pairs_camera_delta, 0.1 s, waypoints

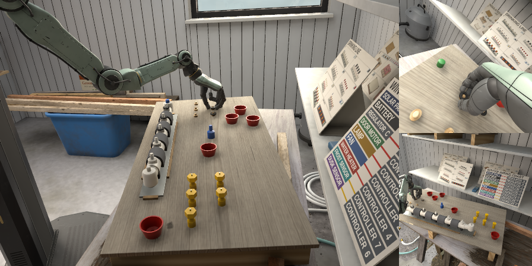R 63 -129 1440, 6 89 44, 100 -5 -3, 20, tips 19 36 149, 31 75 150, 8 75 150, -13 49 73. Base. Camera 1264, -7 -90 -44

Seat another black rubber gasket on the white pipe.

position x=-2 y=-11 z=-9 grip=-15 thumb thumb_x=+0 thumb_y=+6 thumb_z=-1 index index_x=+0 index_y=-3 index_z=-1 middle middle_x=+0 middle_y=-3 middle_z=-1 ring ring_x=+0 ring_y=+1 ring_z=-1 | base forward=+0 left=+0 turn_left=+0.0
